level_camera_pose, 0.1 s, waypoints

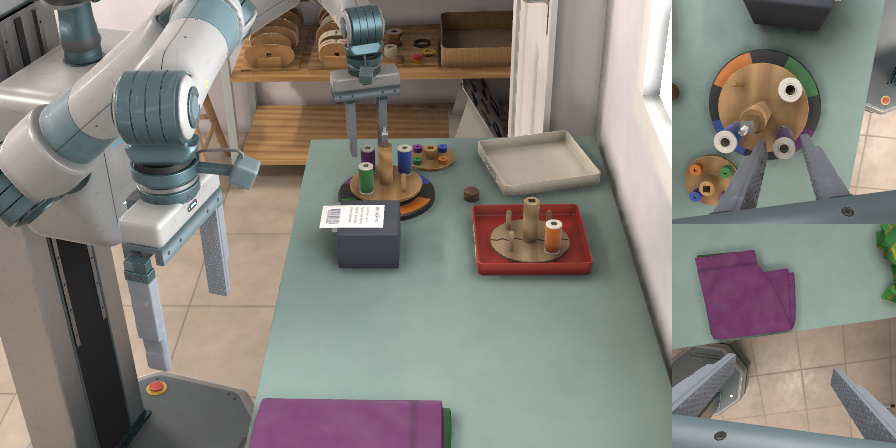R -196 666 873, 0 100 0, -36 0 -93, 128. L 14 939 1771, 0 100 0, -99 0 -17, 45. Base. Camera 1031, -3 53 85, 100 5 0
R451666468500600500464500407128 L503735693500600500401500483045 B500500500

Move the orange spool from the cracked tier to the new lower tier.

L504716692500600500401500483046
